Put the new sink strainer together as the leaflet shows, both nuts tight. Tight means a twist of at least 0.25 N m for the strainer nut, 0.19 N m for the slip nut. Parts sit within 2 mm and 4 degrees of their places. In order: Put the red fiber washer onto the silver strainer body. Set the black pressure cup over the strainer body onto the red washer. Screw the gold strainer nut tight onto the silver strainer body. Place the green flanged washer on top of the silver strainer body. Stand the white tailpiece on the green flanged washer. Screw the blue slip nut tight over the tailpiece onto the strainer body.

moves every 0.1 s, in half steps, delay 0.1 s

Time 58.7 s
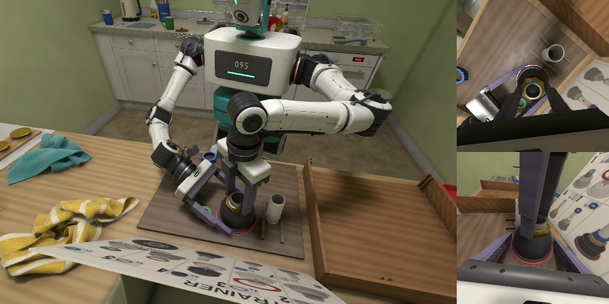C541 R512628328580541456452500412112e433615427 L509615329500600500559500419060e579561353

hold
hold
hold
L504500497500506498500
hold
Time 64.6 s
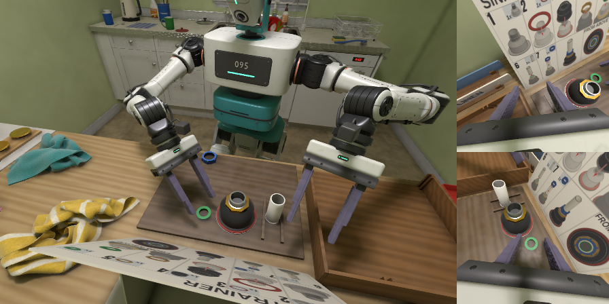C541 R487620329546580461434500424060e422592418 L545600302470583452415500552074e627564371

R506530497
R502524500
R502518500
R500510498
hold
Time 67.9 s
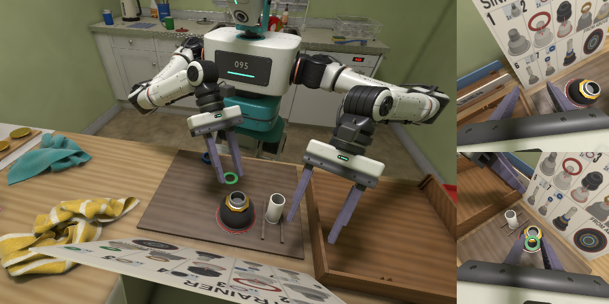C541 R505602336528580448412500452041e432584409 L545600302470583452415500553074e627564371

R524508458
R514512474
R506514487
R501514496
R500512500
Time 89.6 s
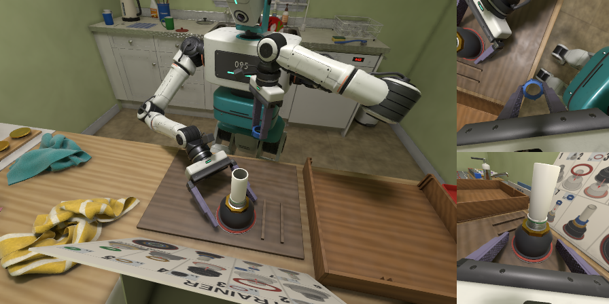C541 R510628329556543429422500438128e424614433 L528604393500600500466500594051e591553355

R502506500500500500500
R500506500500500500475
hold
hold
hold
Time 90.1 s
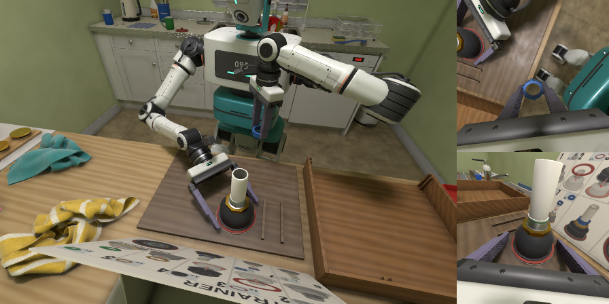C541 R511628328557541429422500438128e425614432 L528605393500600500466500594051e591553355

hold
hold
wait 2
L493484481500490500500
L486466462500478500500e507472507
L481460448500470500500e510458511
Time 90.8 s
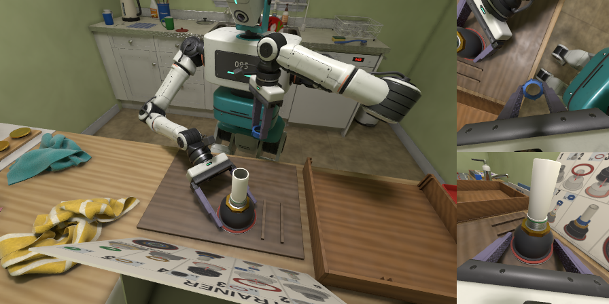C541 R511628328557541429422500438112e425615433 L528603391500600500463500593051e592552355

L477464441500466500500e505466509
L477468439500464500500
L480470442498464500500e497474507
L480472444498464500500e497462510
L480474446498464500500
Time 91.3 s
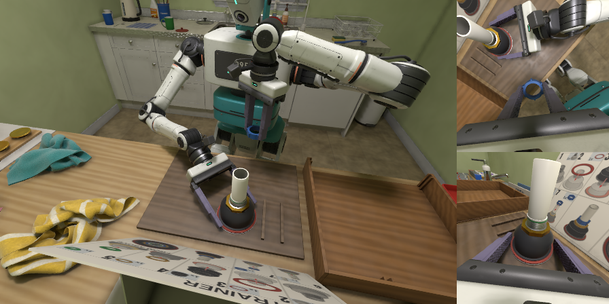C541 R511628328557541429422500438112e425615433 L522593376500600501436500576051e592544357

L480476446498464500500
L480476446498464500500
L480478446500464500500e484480504
L481480448500464500500e485468510
L480478446498464500500e481468511
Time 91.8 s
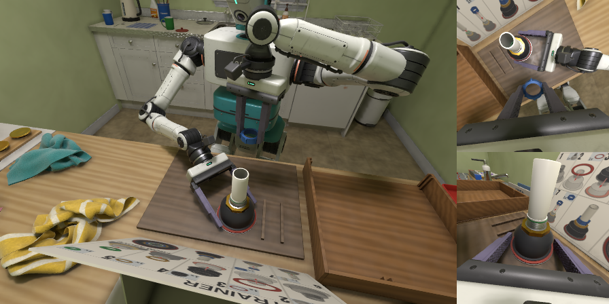C541 R511628328557541429422500438112e425614433 L516586361501600501413500549051e589538358

L478478445498464500500
L477480441498462500500
L477482439498462500500
L477486435498464500500
L474492433498466500500
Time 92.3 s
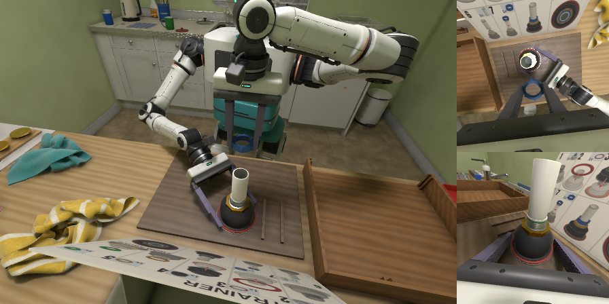C541 R511628328556541429422500438112e425615433 L510581345500600500401500515051e581532360

L480506442498472500500
L486516458498474500500
L493512479498454502500
L497504494498430500500
L500500500500420500500
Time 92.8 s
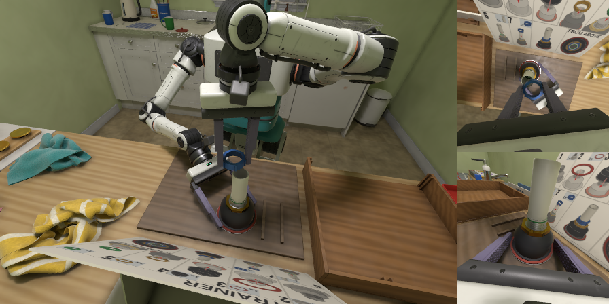C541 R511628328556541429422500438112e425615433 L505582332500600500402500480051e573533360

L500500500500420500500
L500500500500418500500
L500500500500418500500
L500500500500422500500
L500500500500432500500
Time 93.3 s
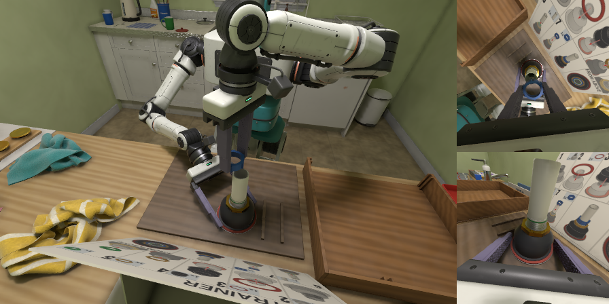C541 R511628328557541429422500438112e425615433 L505582332500600500444500417051e573531361

L500500500500454500500
L498500500500478500500
hold
hold
hold
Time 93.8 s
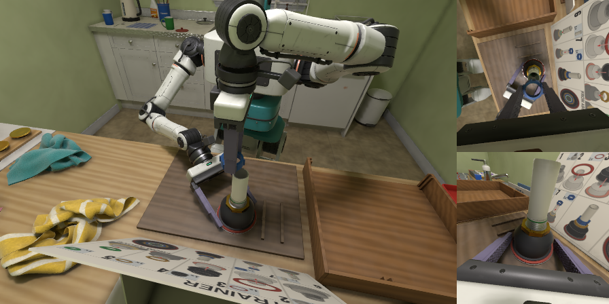C541 R511628328557541429422500438112e425615433 L505582332500600500478500403051e572529361

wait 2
L506502497500490502500
L511504494500480502500
L517504492502474500500
L519504491502468500500e513492504
L517506492500470500500
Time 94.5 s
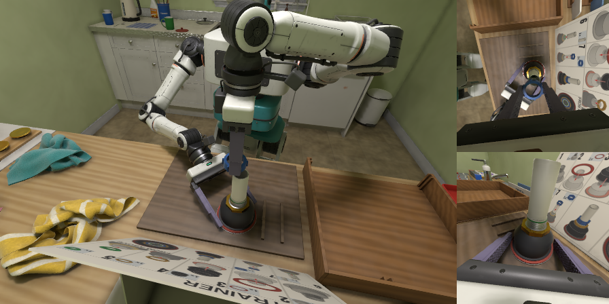C541 R511628328557541429422500438112e425615433 L507582331500600500490500400051e574530361

L515508494500476500500
L509512495500484500500
L504516497500492500500
L500516500
L500516500
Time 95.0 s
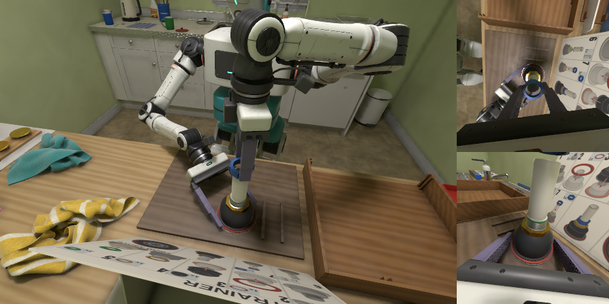C541 R511628328557541429422500438112e425615433 L510585330500600500510500401051e578529361

L500516500
L500518500
L500526498
L500536498
L500552500
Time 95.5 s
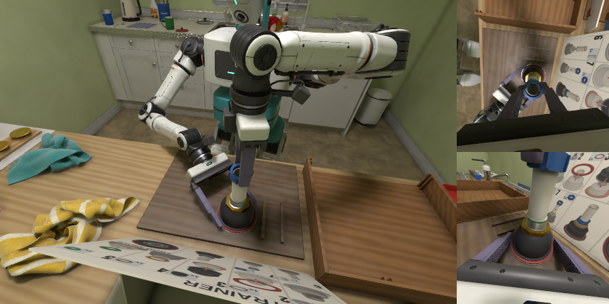C541 R511628328557541429422500438112e425615433 L510590330500600500510500401051e578531360

L500562500
L500556498
L500542498
L500530500
L500520498
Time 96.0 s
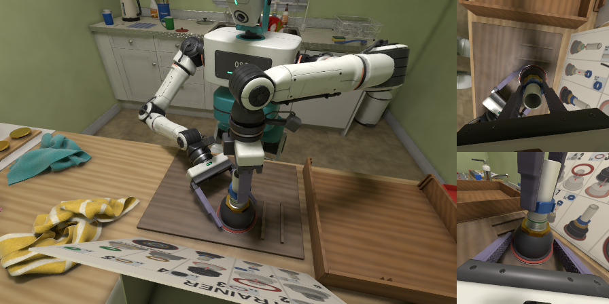C541 R511628328557541429422500438112e425615433 L510604330500600500510500401051e580537358

L500516498
L500514500
L500514500
L500512500
hold
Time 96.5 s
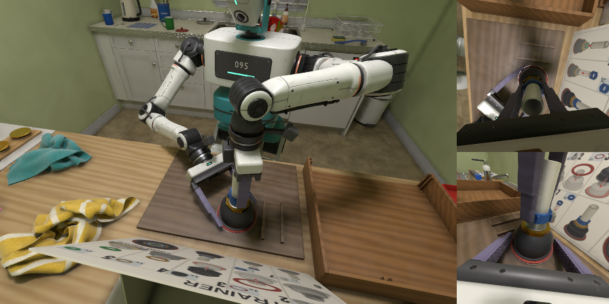C541 R511628328557541429422500438112e425615433 L510609329500600500510500401051e580539357

L502504498
hold
hold
L502504498500542500500
L501504496500586500500
L499504496500602500500
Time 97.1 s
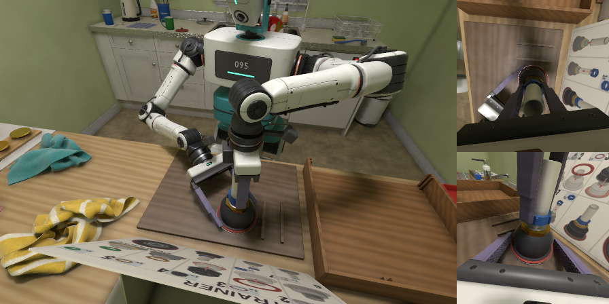C541 R511628328557541429422500438112e425615432 L510609329500600500497500400051e580540357

L499504496500604500500
L498504498500604500500
L498504498500602500500
L498504498500602500500
L498504500500604500500e500506498
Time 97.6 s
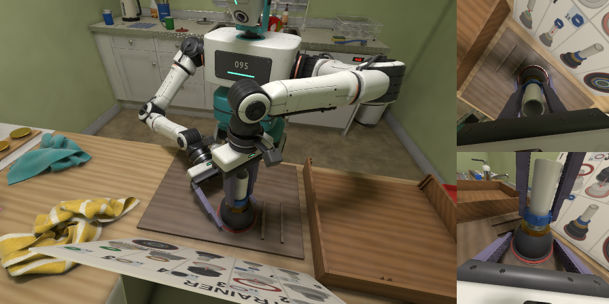C541 R511628328557541429422500438112e425615433 L510610329500600500416500446051e580543356

L498504500500604500500
L498504500500604500500
L498504502500604500500
L500504502502602500500
L501504504502602500500
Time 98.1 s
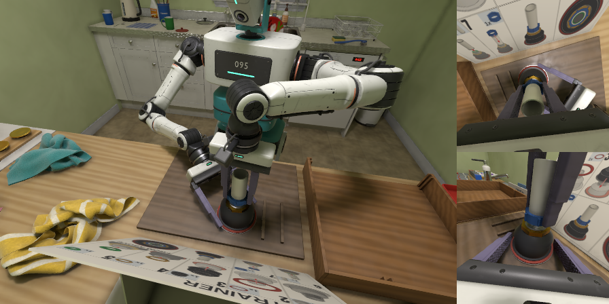C541 R511628328557541429422500438112e425615433 L509610329500600499408500539051e579546355

L501504504500604500500
L501504504500604500500
L503504504502604500500
L503504504502604500500e502504500
L505504503500604498500
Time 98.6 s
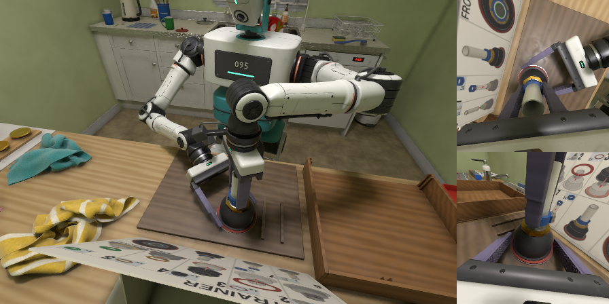C541 R511628328557541429422500438112e425615433 L508610329499600500481500598051e580549354

L505504503500604498500
L507504503502602498500
L506504501500602498500
L506504501500604500500
L506504499500604498500
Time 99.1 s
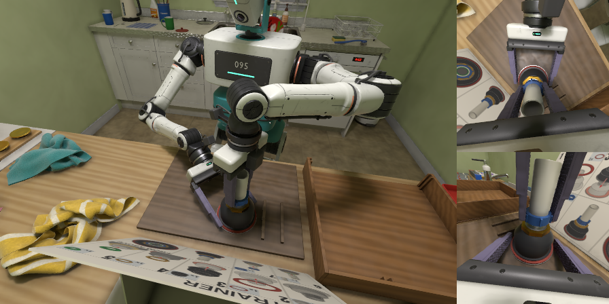C541 R511628328557541429422500438112e425615433 L509610330499600500571501570051e580550354

L506504499500602498500
L506504499500602500500e504502499
L506504497500602500500
L506504497500604500500
L506504497500604500500
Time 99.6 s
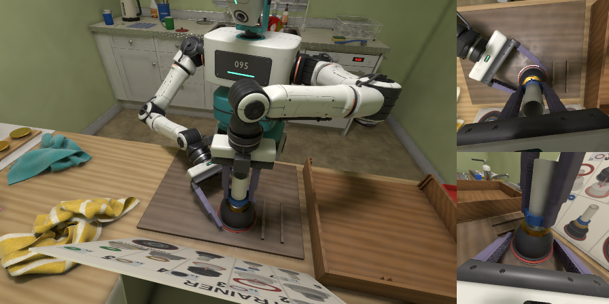C541 R511628328557541429422500438112e425614433 L509610330499600500598501481051e581552354

L505504495498602500500
L503504495498596500500
L503504495500560500500
hold
hold
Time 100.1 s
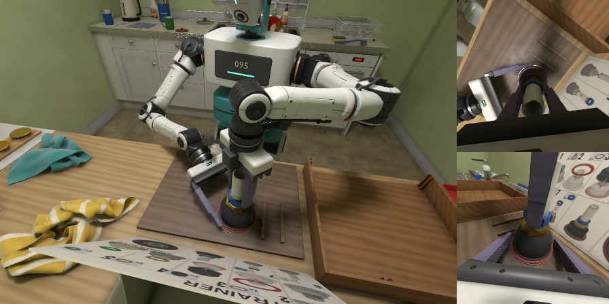C541 R511628328557541429422500438112e425614433 L510610330499600500551501414051e581554353

hold
L502504498500500500519
hold
hold
hold
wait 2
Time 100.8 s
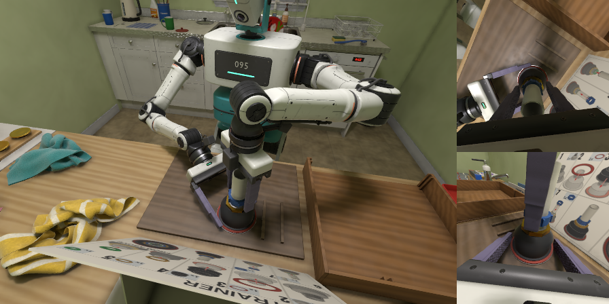C541 R511628328557541429422500438112e425615433 L510611330500600500550500414070e581554353

L500500500500478500500
L500500500500434500500
L500500498500404500500e500486502
L500500498500396500500
L498500500500396500500
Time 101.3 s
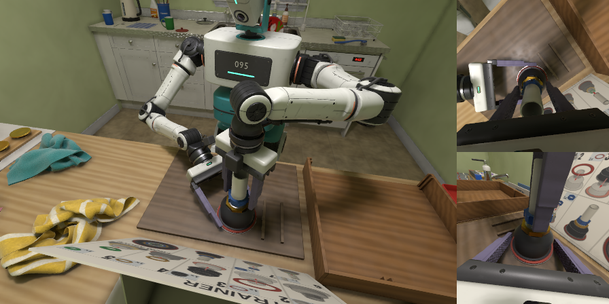C541 R511628328557541429422500438112e425615433 L510610330500600500582500442070e581553354

L498500500502396500500
L500500500502396500500
L500500500500394500500
L500500500500394500500
L500500500500396500500
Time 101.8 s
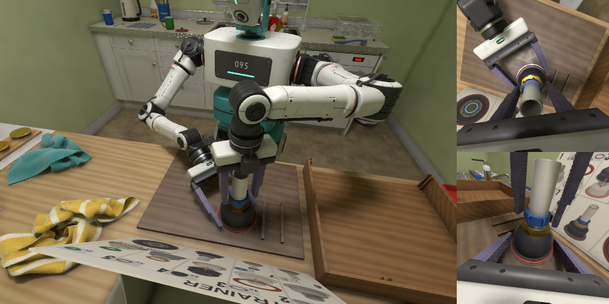C541 R511628328557541429422500438112e425615433 L510610330500600500592500538070e581551354

L500500500500396500500
L498500500500396500500e498488502
L500500500500396500500
L500498498500394500500
L500500498500394500500
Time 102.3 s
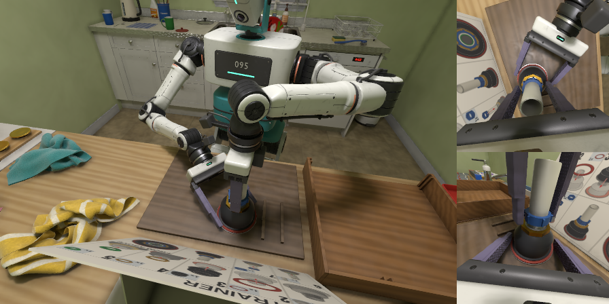C541 R511628328557541429422500438112e425615433 L510610330500600500517500598070e581549354

L498500500500396500500
L500500500500396500500
L500500500500396500500e501484504
L500500500500396500500
L498500500500396500500
